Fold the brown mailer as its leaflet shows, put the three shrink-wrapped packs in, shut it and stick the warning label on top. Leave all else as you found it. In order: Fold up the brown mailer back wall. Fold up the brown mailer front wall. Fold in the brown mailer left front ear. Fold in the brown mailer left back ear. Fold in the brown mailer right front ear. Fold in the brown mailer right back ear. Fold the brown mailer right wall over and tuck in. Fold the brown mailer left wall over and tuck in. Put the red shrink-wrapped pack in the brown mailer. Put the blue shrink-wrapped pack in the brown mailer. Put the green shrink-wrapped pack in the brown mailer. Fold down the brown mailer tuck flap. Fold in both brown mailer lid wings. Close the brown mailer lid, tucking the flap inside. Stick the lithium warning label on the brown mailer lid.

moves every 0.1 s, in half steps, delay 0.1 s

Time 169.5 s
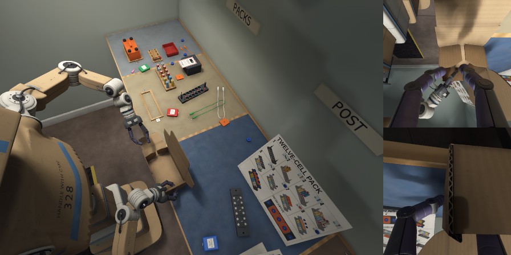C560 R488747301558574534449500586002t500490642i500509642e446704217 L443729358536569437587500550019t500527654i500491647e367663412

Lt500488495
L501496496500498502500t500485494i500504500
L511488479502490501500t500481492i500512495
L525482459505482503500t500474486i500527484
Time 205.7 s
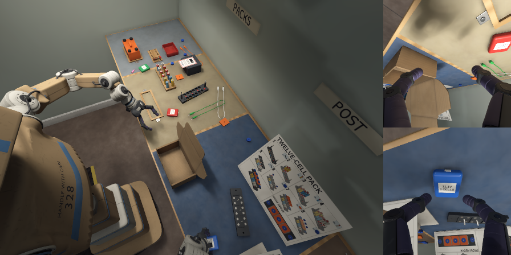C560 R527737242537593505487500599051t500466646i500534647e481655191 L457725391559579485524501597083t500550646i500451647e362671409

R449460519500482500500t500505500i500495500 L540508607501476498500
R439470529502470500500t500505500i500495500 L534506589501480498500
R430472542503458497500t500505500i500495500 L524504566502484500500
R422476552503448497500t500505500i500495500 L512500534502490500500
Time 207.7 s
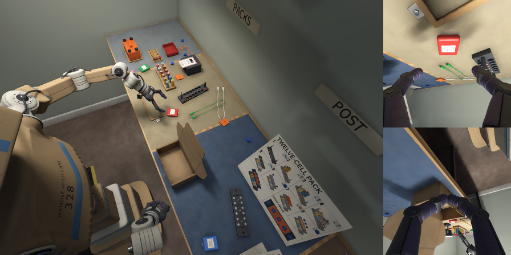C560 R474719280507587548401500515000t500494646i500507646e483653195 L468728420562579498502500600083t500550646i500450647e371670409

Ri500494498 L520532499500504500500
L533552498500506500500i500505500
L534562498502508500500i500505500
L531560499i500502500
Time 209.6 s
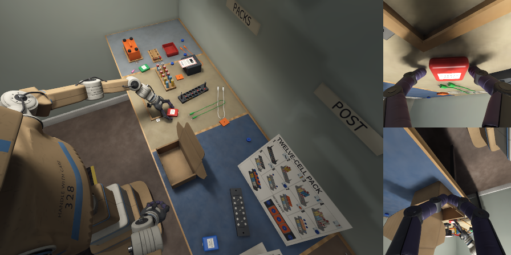C560 R474719280507587548401500516000t500494646i500508647e483653195 L478750420561579495508500600071t500544646i500457647e389674399

Lt500495500i500505500
hold
Lt500495500i500505500
Lt500495500i500505500
Lt500495500i500505500
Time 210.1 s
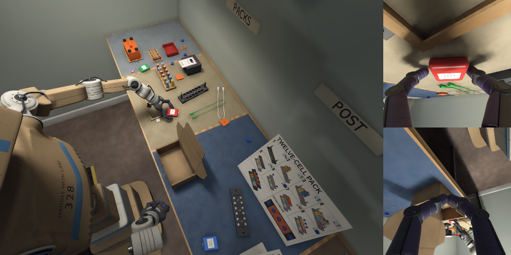C560 R474719280507587548401500516000t500494646i500507646e483653195 L478750420561579495508500600062t500540646i500461647e389674399

Lt500501500i500505500
Li500505500
Lt500497500
Lt500489498i500512497
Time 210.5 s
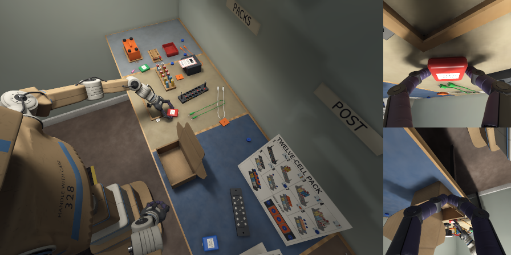C560 R474719280507587548401500516000t500494646i500507646e483653195 L478750420561579495508500600056t500539646i500466647e389674399

Lt500482497i500521495
Lt500482496i500524493
Lt500481496i500526493
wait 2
L497484497
Ri500497498 L495470497
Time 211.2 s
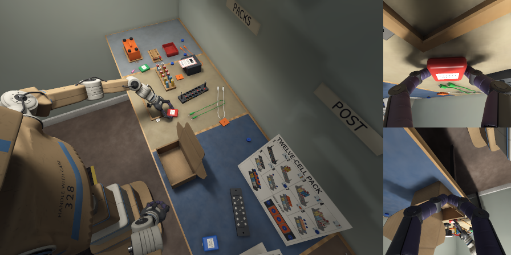C560 R474719280507587548401500516000t500494646i500507646e483653195 L478750420561579495508500600051t500535646i500467646e389674399

L494452499
L488438501
L479426497
L469424491
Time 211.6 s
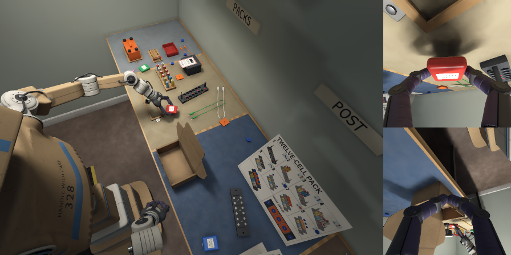C560 R474719280507587548401500516000t500494646i500508646e483653195 L476740420561579496508500600051t500535646i500467646e384672403

L461436468500506500500
L455452443498510500500
L448466414498516500500
L444470390498522500500
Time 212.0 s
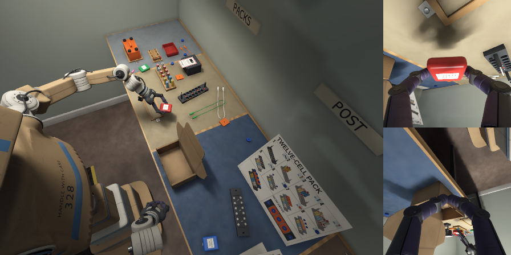C560 R474719280507587548401500516000t500494646i500508646e483653195 L468728412561579493512500599051t500535646i500467646e373671408

L440474372500524500500
L437476359498528500500
L438480355498530500500
L441482358499530502500
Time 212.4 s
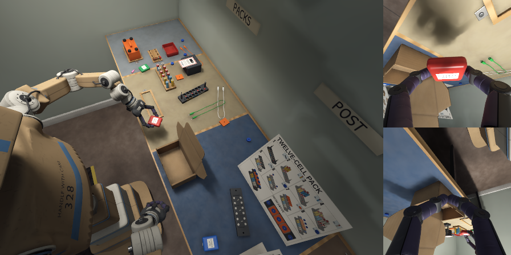C560 R474719280507587548401500516000t500494646i500508646e483653195 L455723384559579482530499595051t500535646i500467646e362672409

L444484363499528502500
L450486378498524500500
L460488403498520500500
L469490423498516500500e530496497
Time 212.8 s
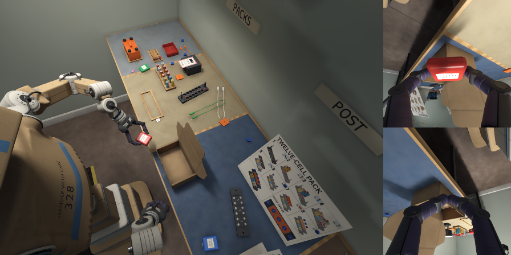C560 R474719280507587548401500516000t500494646i500508646e483653195 L444720356554579472547499588051t500535646i500467646e364675407

L481492457498510500500e519488504
hold
hold
hold
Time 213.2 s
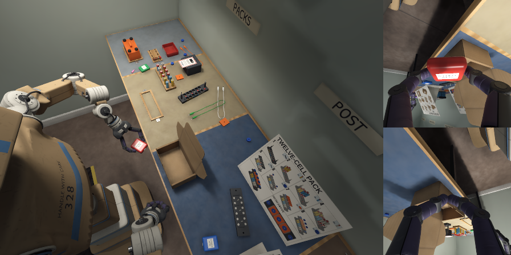C560 R474719280507587548401500516000t500494646i500508646e483653195 L441719349552579469552500586051t500535646i500467646e368674407

hold
L500498498
L500500500
hold
hold
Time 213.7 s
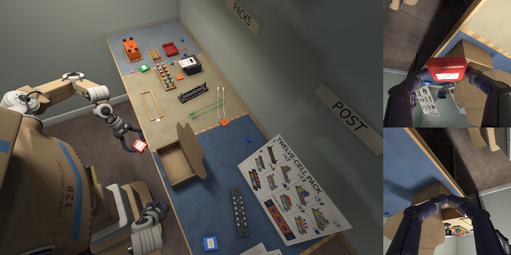C560 R474719280507587548401500516000t500494646i500508646e483653195 L441719349552579468552500585051t500535646i500467646e368674407

hold
L529478483495490503500e551480498
L560462467491482506500e597458493
L582458457489476507500e615450480
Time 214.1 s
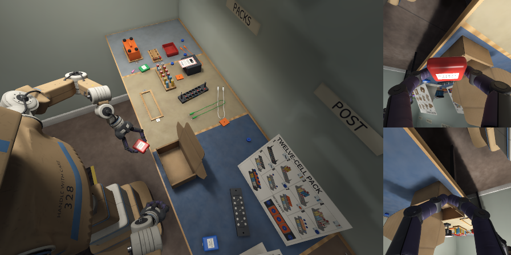C560 R473719280508587548401500516000t500494646i500508646e483653195 L446717347553579469548503588051t500535646i500467646e372673407

L593466451489472507500e615454466
L599496443498470500500e616474437
L602530438509468496500
L595554452513472493500
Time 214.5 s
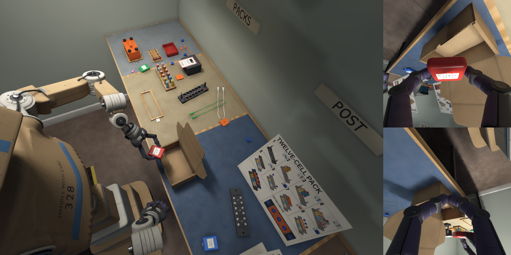C560 R474719280507587548401500516000t500494646i500508646e483653195 L467714336556579477528508596051t500535646i500467646e397664399

L582570474513480493500
L564578501507490496500
L545576518
L525576519
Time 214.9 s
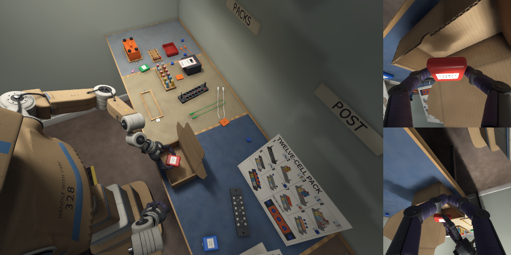C560 R474719279507587548401500516000t500494646i500508646e483653195 L485730332560579490516500599051t500535646i500467646e408671384

L511574512
L501566506
L497550503
L494536501
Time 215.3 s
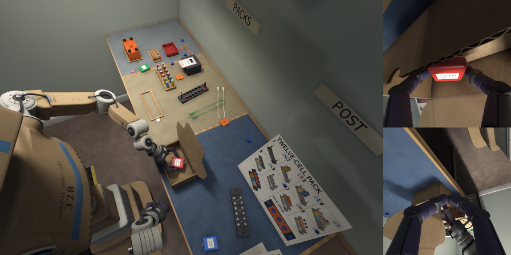C560 R474719279507587548401500516000t500494646i500508646e483653195 L489745334560579490516500599051t500535646i500467646e406676381

L496522501
L496510501
hold
hold
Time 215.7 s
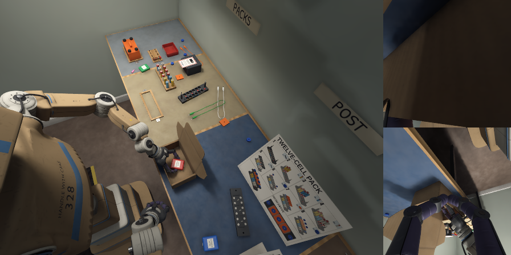C560 R474719279507587548401500516000t500494646i500508646e483653195 L489749335560579490517500599051t500535646i500467646e405679380

hold
hold
L496496501
hold
L497496503
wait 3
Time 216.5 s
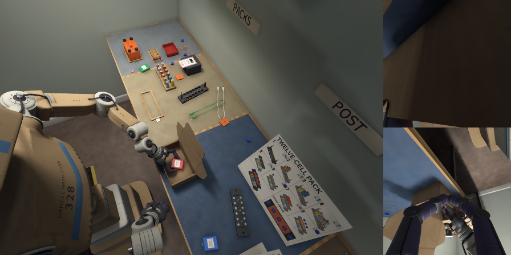C560 R474719279507587548401500516000t500494646i500508646e483653195 L488749335561579490517500599051t500535646i500467646e405679380

Lt500491498i500514497
Lt500499500i500501500
Lt500502500i500498500
Lt500504500i500496500
Lt500510500i500490500
Lt500510500i500490500
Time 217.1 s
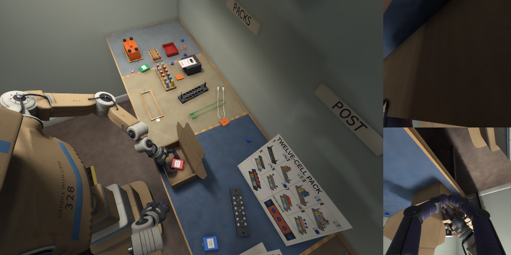C560 R474719279507587548401500516000t500494646i500508646e483653195 L488749335561579490517500599056t500537646i500464647e405679380

L496498501t500505500i500493500
hold
hold
hold
R512500489500512500500t500497500i500501500 L498488500t500505500i500495500
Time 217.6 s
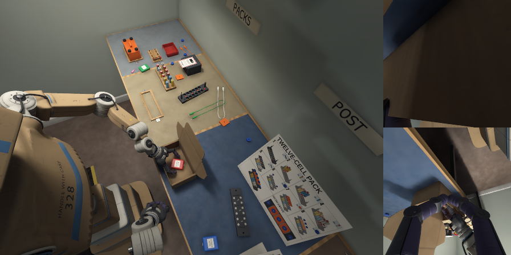C560 R474719279507587548401500516000t500494646i500508646e483653195 L488749335561579490517500599074t500546646i500455647e405679380

R529502474499524502500t500479503i500518503 L498474500
R541504463497532503500t500463502i500537502 L496450499
R547506458497538503500t500460499i500540500 L491430498i500498500
R554508452497546503500e492488475 L480412493
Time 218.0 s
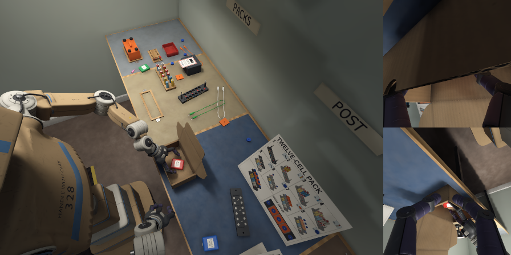C560 R480720275513588546405499530033t500474648i500524649e482653191 L488744335561579489517500599082t500550646i500451647e405677382

R558508449497550503500 L468404487
R559508447495554503500i500505499 L451420483
R564508443495556503500 L431440486500504502500
R565508445495556503500t500501500 L408462510500514502500
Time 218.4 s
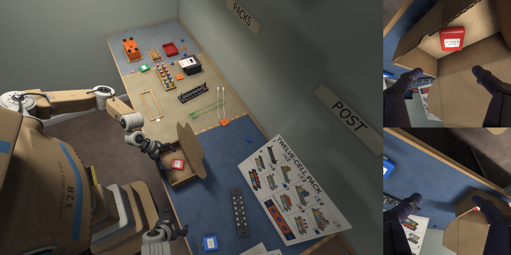C560 R493723263526590536422497563086t500448646i500551647e480651186 L482726332561578489517500599083t500550646i500450647e406672385

R563508446495554503500i500499500 L388478539502526501500
R560508450495552503500 L375488563500536502500
R559508453495550503500 L374492574501540504500
R551506457496542501500 L390494566501536504500
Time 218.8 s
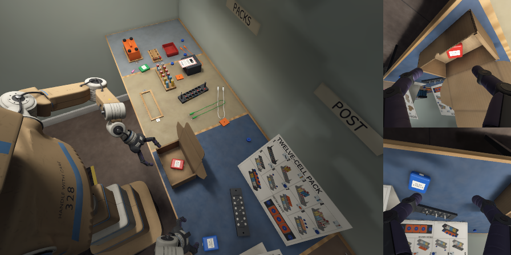C560 R508725251534592521454497588085t500449646i500551647e480650185 L459720338558579480533500594083t500551646i500450647e392671399

R544504461496536501500 L416494551500528502500e392466555
R537504466496530501500 L451494528499516502500
R529502476498522500500
R515500486500512500500 L498498500500502500500
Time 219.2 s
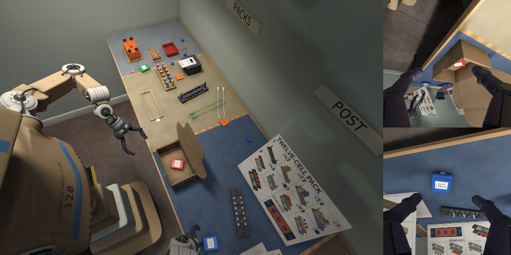C560 R518727243536593508480499598085t500449646i500550647e480650187 L441719349552580469551500586083t500551646i500450647e370665411

hold
R498498499 L496498499
hold
hold
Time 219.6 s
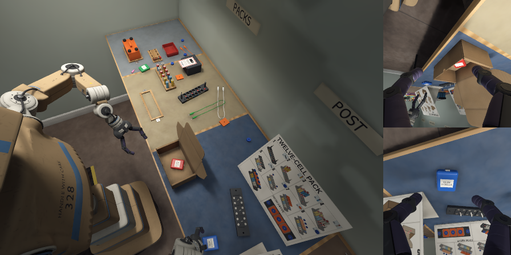C560 R521727241536593506485499599085t500449646i500550647e481650187 L441719349552580469552500586083t500551646i500450647e369665411

hold
hold
L500500498
hold
L498498500
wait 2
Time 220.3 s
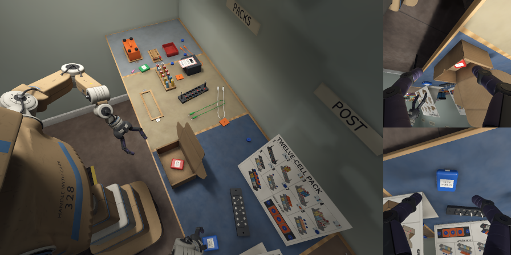C560 R521728241537593506485499599085t500449646i500550647e481650187 L442719349552580469552500586083t500551646i500450647e370665411

R511520502498502500500t500504501i500496500
R521546503
R528562506500502500500t500504500i500496500
R528564504i500496500
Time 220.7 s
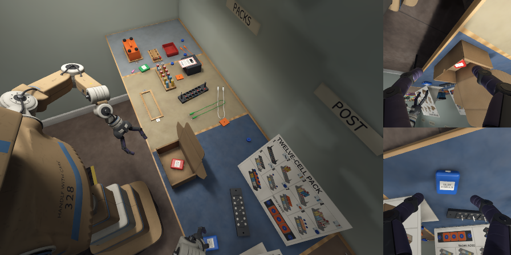C560 R524734241536593505486500599078t500453646i500547647e481653189 L442719349552580469552500586083t500551646i500450647e369665411

R521558503501500498500e501524520
R515554503t500497500i500499500
R506538501t500503500i500493499
R500524500t500502500i500499500
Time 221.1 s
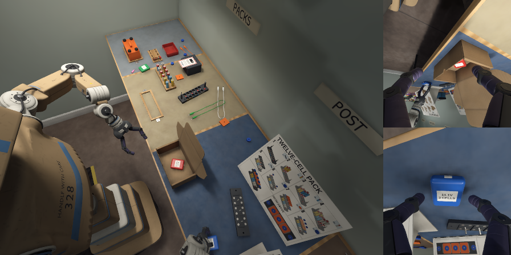C560 R529747242536593505487500599075t500453646i500544647e481658194 L442719349552580469552500586083t500551646i500450647e369665411

R498512500t500506500i500492500
Rt500501500i500502500
hold
hold
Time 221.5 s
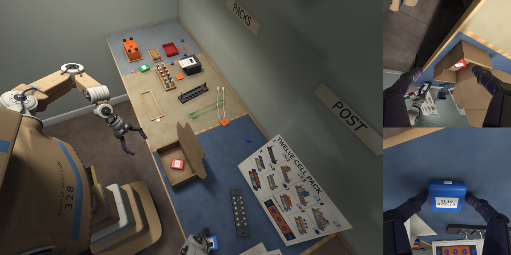C560 R529750242537593505486500599067t500457646i500540647e481660194 L442719349552580469552500586083t500551646i500450647e369665411

Rt500499500
Rt500505500i500495500
hold
Rt500505500i500495500
Rt500505500i500495500
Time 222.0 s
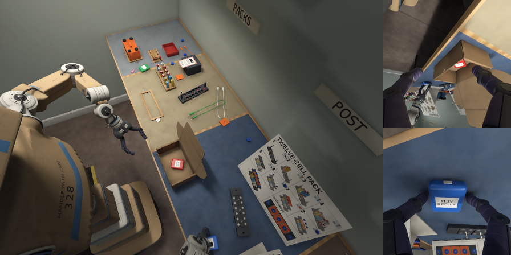C560 R529750242537593505486500599065t500459646i500541646e481660194 L442719349552580469552500586083t500551646i500450647e369665411

Rt500505500i500495500
Rt500505500i500495500
Rt500501500i500499500
Rt500506499i500490499
Rt500513497i500480496
Rt500517496i500474493
Rt500517496
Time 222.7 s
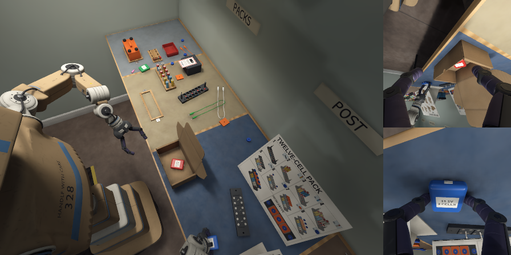C560 R529750242537593505486500599051t500466646i500534647e481660194 L442719349552580469552500586083t500551646i500450647e369665411

Rt500519496i500474493
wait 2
R498486499
R496472499
R494454499
R490438500
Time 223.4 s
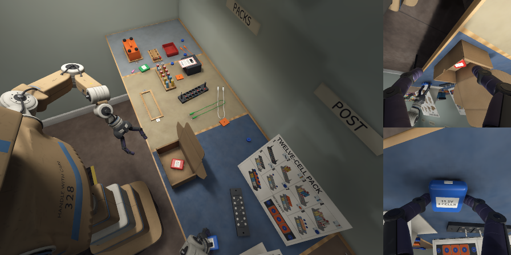C560 R529748242537593505487500599051t500466646i500534646e481659194 L442719349552580469552500586083t500551646i500450647e369665411

R479426499
R469424499500498500500
R458438506500492500500
R449458519500482500500
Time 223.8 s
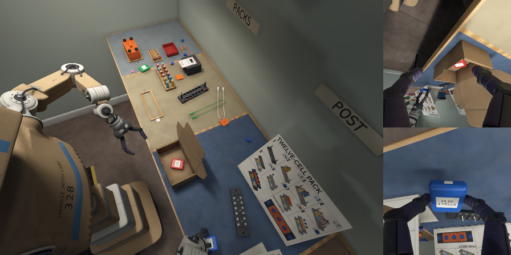C560 R525733242537593506486499599051t500466646i500534646e481653190 L442719349552580469552500586083t500551646i500450647e369665411

R438468532501470498500
R430472544503458497500
R420476552503448497500e498492492
R418478559503442497500e501494498
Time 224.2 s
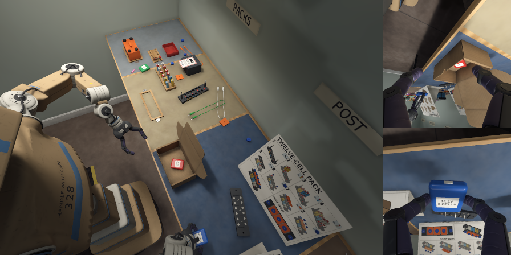C560 R513726248537592515465499594051t500466646i500534646e480651187 L442719349552580469552500586083t500551646i500450647e369665411

R415480564505434497500
R414482568505430495500
R418484567505432495500
R421484566505434497500
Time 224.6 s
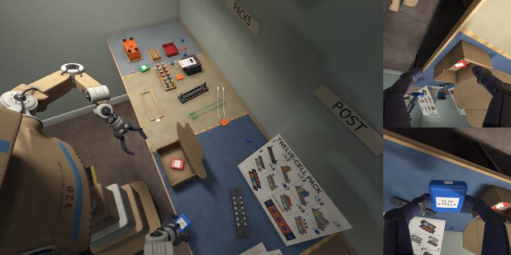C560 R495722262529590533426499568051t500466646i500534646e480651187 L442719349552580469552500586083t500551646i500450647e369665411

R428486561505440497500
R437488552505448497500
R448490541506460499500
R461490528504472499500e507498519
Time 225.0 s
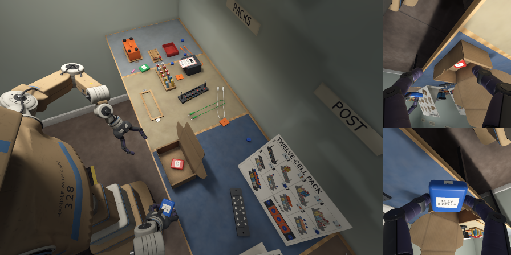C560 R479720276513588546404500529051t500466646i500534646e482653192 L442719349552580469552500586083t500551646i500450647e369665411

R477492516502484500500
R491496504500494500500
hold
hold
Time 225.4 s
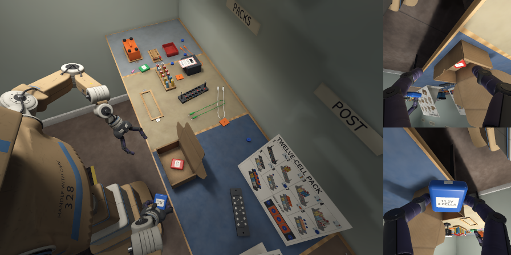C560 R474719280507587548401500515051t500466646i500534646e483653195 L441719349552580469552500586083t500551646i500450647e369665411

B500501500
B498509501
R498496500 B495522502
B492534502
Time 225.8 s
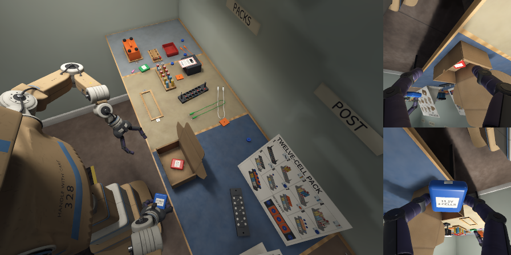C560 R473719281507587549401499515051t500466646i500534646e482653196 L440719350552580469552499586083t500551646i500450647e368665412

L492498508498500500500 B490539502
B491536502
B494527502
B498513501
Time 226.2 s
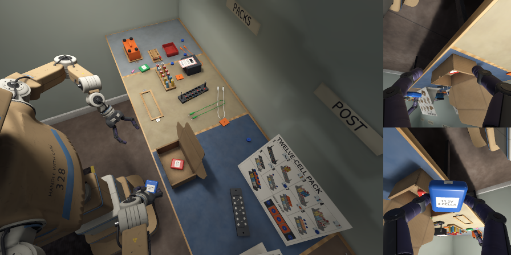C560 R461719296507587548401500515051t500466646i500534646e473653209 L428719365552580469551501586083t500551646i500450647e358665425

B505509501
B515519502
B524530503
L494502516 B529537503
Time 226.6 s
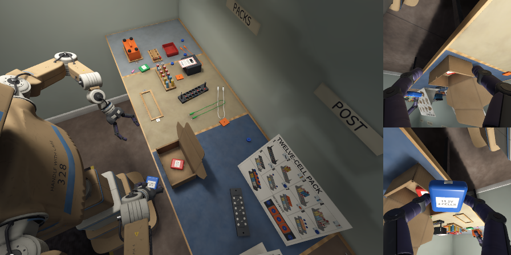C560 R463719301507587549401499514051t500466646i500534646e472653216 L430719370552580470551500586083t500551646i500450647e357665431

B529536503
B524530502
B513517501
hold
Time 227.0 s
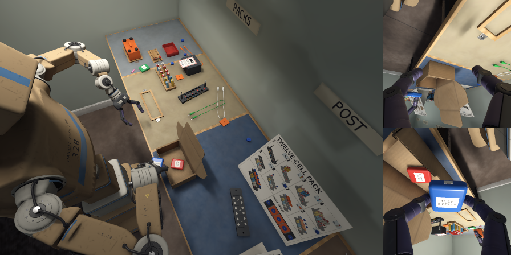C560 R466719323506588548401500513051t500466646i500534646e477653235 L433720392552580469550501587083t500551646i500450647e359665450

hold
hold
hold
hold
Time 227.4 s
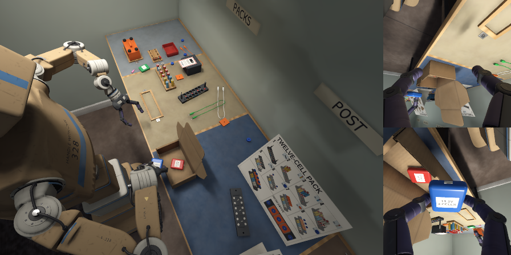C560 R466719321506587549401500513051t500466646i500534646e477653237 L432719390552580470550500587083t500551646i500450647e360665451

hold
hold
hold
hold
